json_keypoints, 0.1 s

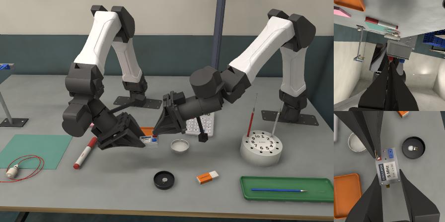R 396 -181 96, -6 56 -82, 99 16 4, 34. L 379 -141 120, 17 -92 -36, 98 19 -2, 4. Camera 939 4 589, -81 -17 -57, -19 98 -1
{"right": {"points": [402.9, -248.3, 195.2, 369.2, -184.8, 95.4, 422.7, -176.3, 97.5]}, "left": {"points": [358.8, -30.7, 163.1, 391.1, -138.4, 119.6, 367.8, -143.0, 120.2]}}

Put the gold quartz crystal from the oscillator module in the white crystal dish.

{"right": {"points": [402.6, -248.1, 196.0, 373.6, -182.7, 97.1, 417.3, -175.8, 98.8]}, "left": {"points": [358.4, -29.6, 165.2, 389.9, -137.4, 121.5, 368.4, -141.8, 122.3]}}
